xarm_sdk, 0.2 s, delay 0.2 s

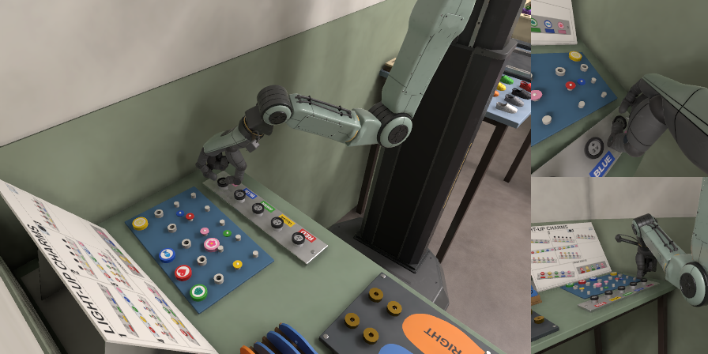R 515 -300 855, 11 4 -99, 34 -94 0, 11, tips 23 33 129, 24 75 130, 8 52 82, -13 50 73. Camera 1038 282 1535, -58 -48 -65, -65 76 1
arm.set_servo_cartesian([514.8, -300.3, 855.3, -180.0, -6.7, 19.7])
arm.set_gripper_position(84)
arm.move_thumb(22.7, 33.4, 129.1)
arm.move_index(24.0, 75.4, 130.3)
arm.move_middle(8.2, 52.3, 82.0)
arm.move_ring(-13.4, 49.9, 72.6)

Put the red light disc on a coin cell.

arm.set_servo_cartesian([572.4, -291.1, 862.8, -179.9, -7.1, 40.7])
arm.set_gripper_position(57)
arm.move_thumb(22.3, 37.2, 128.3)
arm.move_index(23.1, 75.6, 130.3)
arm.move_middle(8.2, 52.0, 90.1)
arm.move_ring(-13.3, 48.0, 80.2)
